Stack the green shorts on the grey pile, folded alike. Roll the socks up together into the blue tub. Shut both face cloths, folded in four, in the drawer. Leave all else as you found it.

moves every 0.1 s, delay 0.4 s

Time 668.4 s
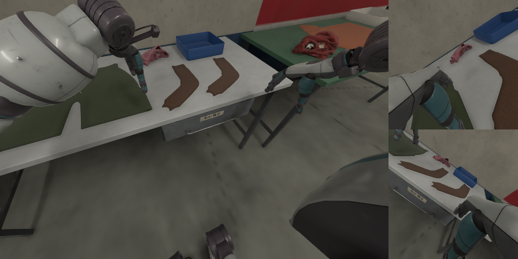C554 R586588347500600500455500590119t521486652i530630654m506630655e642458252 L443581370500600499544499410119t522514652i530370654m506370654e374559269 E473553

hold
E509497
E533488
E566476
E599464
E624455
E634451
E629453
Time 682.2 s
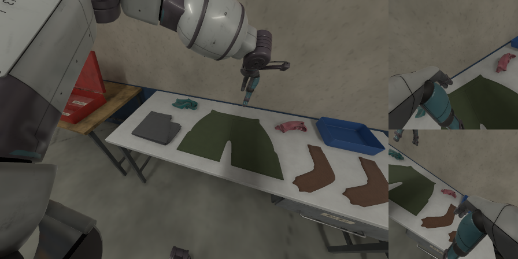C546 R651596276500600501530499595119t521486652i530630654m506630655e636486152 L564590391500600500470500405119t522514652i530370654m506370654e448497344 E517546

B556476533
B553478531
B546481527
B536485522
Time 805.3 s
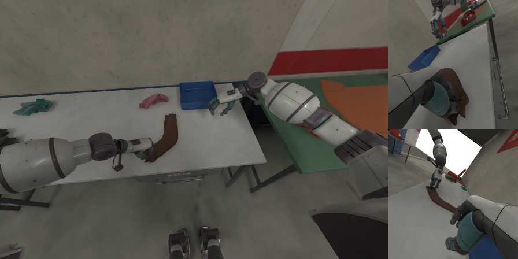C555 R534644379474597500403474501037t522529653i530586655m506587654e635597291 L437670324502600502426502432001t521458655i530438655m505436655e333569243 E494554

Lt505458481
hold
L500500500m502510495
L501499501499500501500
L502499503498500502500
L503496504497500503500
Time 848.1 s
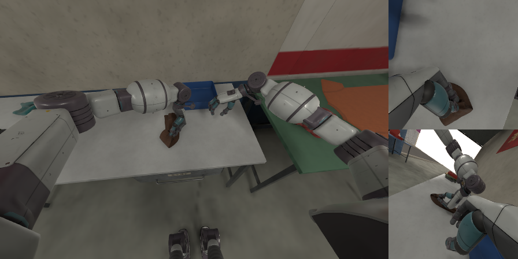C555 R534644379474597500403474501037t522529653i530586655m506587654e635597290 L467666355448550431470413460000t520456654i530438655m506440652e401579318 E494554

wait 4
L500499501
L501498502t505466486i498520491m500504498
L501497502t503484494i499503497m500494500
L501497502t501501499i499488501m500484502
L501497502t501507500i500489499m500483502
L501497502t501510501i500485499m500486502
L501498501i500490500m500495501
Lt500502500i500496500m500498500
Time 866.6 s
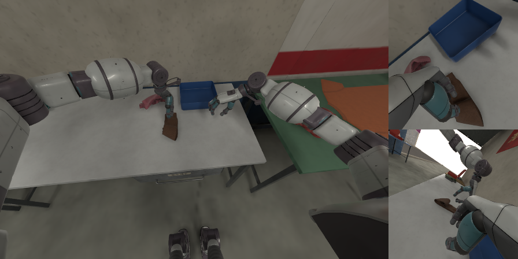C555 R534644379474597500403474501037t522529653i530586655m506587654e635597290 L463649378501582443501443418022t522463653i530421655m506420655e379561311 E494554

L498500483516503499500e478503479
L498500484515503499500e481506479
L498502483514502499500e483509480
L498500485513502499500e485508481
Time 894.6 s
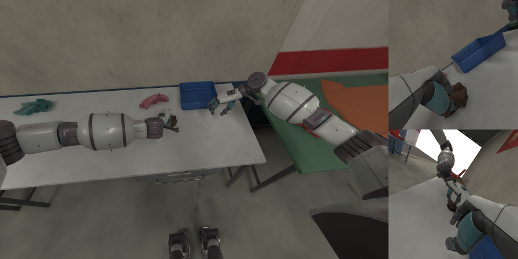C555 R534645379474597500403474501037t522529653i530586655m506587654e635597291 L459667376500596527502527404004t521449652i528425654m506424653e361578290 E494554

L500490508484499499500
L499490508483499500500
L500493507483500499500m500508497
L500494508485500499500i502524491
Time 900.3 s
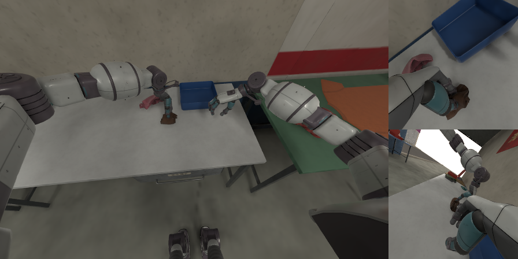C555 R534644379475597500403475501037t522529653i530586655m506587654e635597291 L459658385504582442506442419002t522450653i533428654m506426653e382562313 E494554

L500508510488499499500
L499509509489499499500
L499508507490500499500e532508510
L499507505492500500500
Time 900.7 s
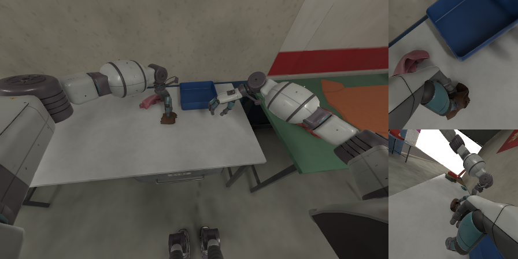C555 R534644379475597500403475501037t522529653i530586655m506587654e635597291 L458659387506572431506431428002t522450653i533429654m506426653e391566317 E494554

L500505505495500500500
L500504502497500500500
hold
hold
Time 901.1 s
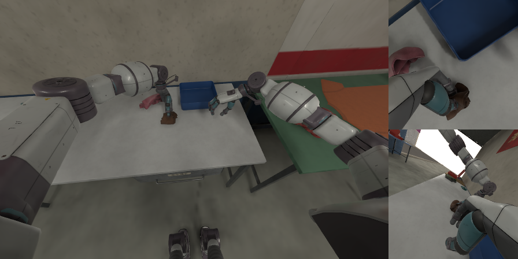C555 R534645379475597500403475501037t522529653i530586655m506587654e635597290 L458662391508559420505419441002t522450653i533429654m506426653e405571322 E494554

hold
hold
hold
hold
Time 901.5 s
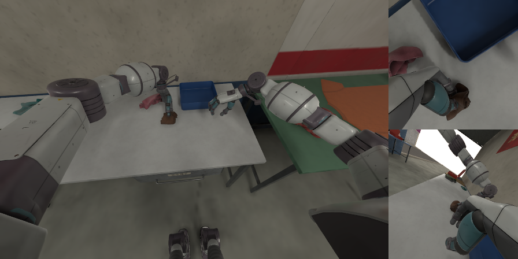C555 R534645379474597500403474501037t522529653i530586655m506587654e635597291 L458663392508554416505416446002t522450653i533429654m506427653e411573324 E494554

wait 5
L500499501
L500498501t503473488i496516493m500505498
L500498501t501495496i497501498m500496500
L500498501t500515500i498489500m499490502
L500498502t501519501i500486501m500489502
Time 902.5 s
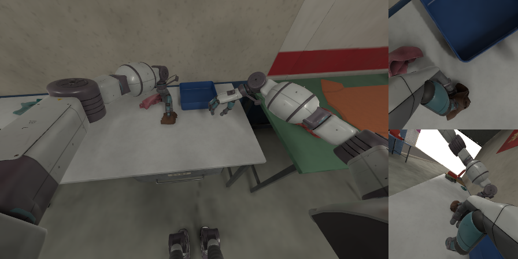C555 R534645379474597500403474501037t522529653i530586655m506587654e635597291 L458664392508555417505416446002t522450653i533429654m506427653e411573324 E494554

L500498502t501521501i500486501m500490501
Lt500510501i500494501m500496501
L500499500t500502500i500499500
Lt500498500i500502500m500501500
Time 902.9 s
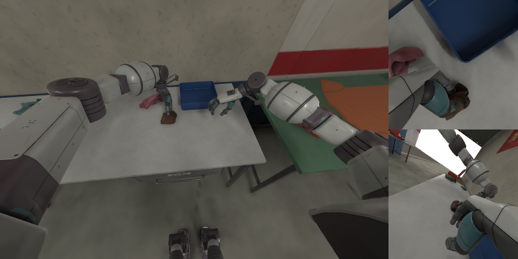C555 R534645379474597500403474501037t522529653i530586655m506587654e635597291 L458663392508555417505416446009t521453652i530425653m506422653e411572324 E494554

hold
hold
hold
hold
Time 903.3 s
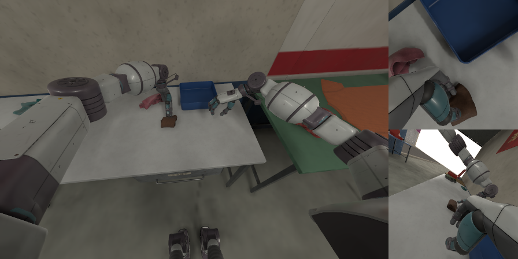C555 R534645379474597500403474501037t522529653i530586655m506587654e635597291 L458662393508555417505416446037t521471653i530413655m506414655e412572324 E494554

L499496505502500500500
L499492510503500500500
L499489512504500500500
L499490511505500500500
L499489508506500501500
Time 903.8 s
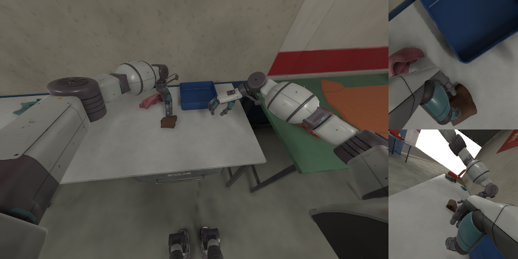C555 R534645379474597500403474501037t522529653i530586655m506587654e635597291 L458662393508555417505416446034t522469653i530415654m506414654e412572324 E494554

L499487503507501501500
L500485499510502500500
L500482497513502500500e464480490
L501481494514502501500e463478488
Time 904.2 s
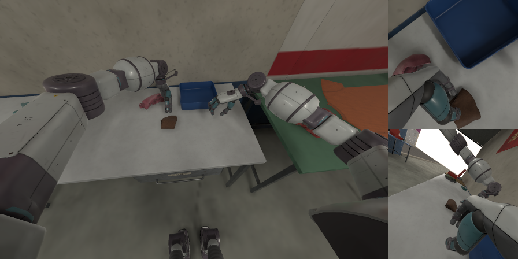C555 R534645379474597500403474501037t522529653i530586655m506587654e635597291 L457658397508559420505419441034t522469653i530415654m506414654e411570325 E494554

L501480492515503501500e463479486
L501482490516504500500e463482483
L501481490517504500500e464482482
L501485489517504500500e467486481
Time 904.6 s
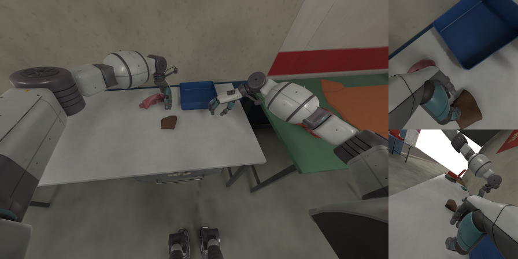C555 R534645379474597500403474501037t522529653i530586655m506587654e635597291 L458652398505572431505431428034t522469653i530415654m506414654e400563322 E494554

L500491486516505499500e469492480
L496492485515507498500e469494478
L491494483513508497500
L487497480512508497500
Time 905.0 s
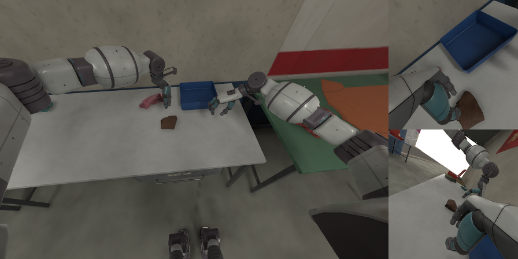C555 R534644379474597500403474501037t522529653i530586655m506587654e635597290 L458644395500587451501451413034t522469653i530415654m506414654e384554315 E494554

L483496479512508498500
L481496478511508498500
L479498477510507497500
L478499477509506498500e470500464
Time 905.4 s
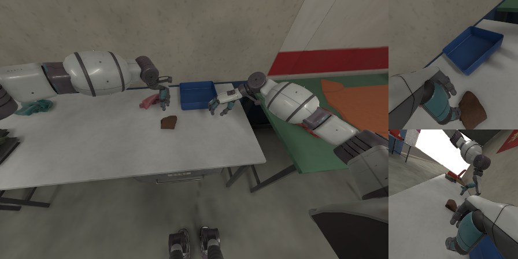C555 R534645379474597500403474501037t522529653i530586655m506587654e635597291 L455642389499596472490472405034t522469653i530415654m506414654e371551306 E494554

L478499478509506498500e473499465
L480499480508506498500
L481501480507505498500
L482499483506504499500
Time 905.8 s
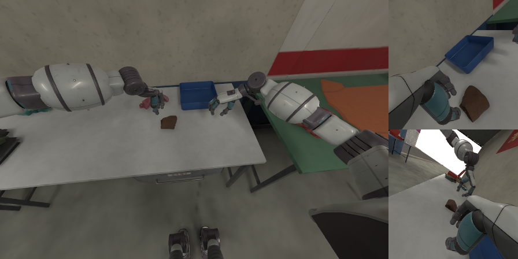C555 R534645379474597500403474501037t522529653i530586655m506587654e635597291 L447640380500599488478489403034t522469653i530415654m506414654e356552292 E494554

L483500484505504499500
L485501485505504499500
L486501487505503499500
L491500492
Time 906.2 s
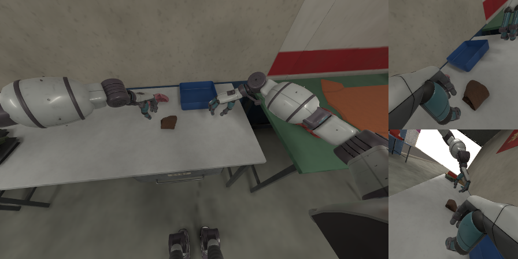C555 R534645379474597500403474501037t522529653i530586655m506587654e635597290 L438640372502600501470501405034t522469653i530415654m506414654e345553277 E494554

hold
hold
hold
hold
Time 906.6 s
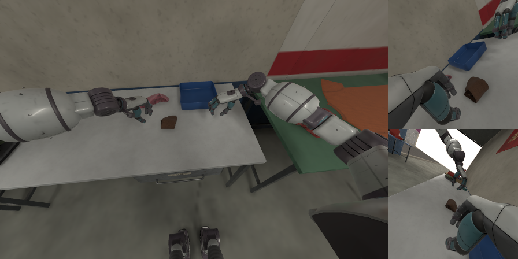C555 R534645379474597500403474501037t522529653i530586655m506587654e635597291 L432640367503600508466508406034t522469653i530415654m506414654e339554265 E494554

R495500500500503500500t500498500i500502500m500502500 L499499500500501500500
R490500500500506499500t500494500i500506500m500505500 L497498499
R487500500500508499500t500491500i500509500m500509500 L496498499
R487499500499508499500t500490500i500511500m500510500 L496498500
